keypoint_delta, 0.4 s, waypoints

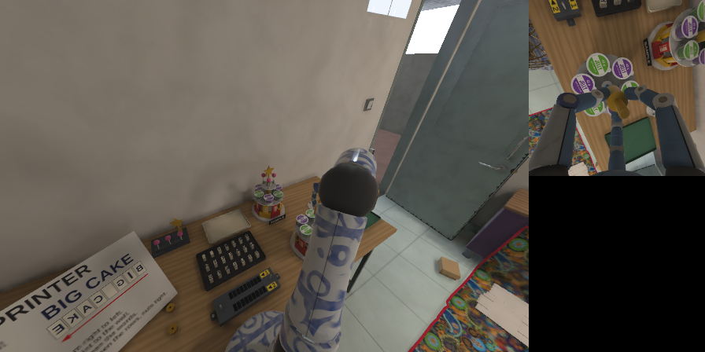R 230 509 546, -33 94 12, 26 -4 97, 25, tips 0 -20 146, 18 10 145, -18 10 146. Base. Camera 769, 0 55 84, 100 0 0

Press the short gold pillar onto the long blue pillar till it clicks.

R500548499505499515497500486t500520489i479485487m524484485 B500500500
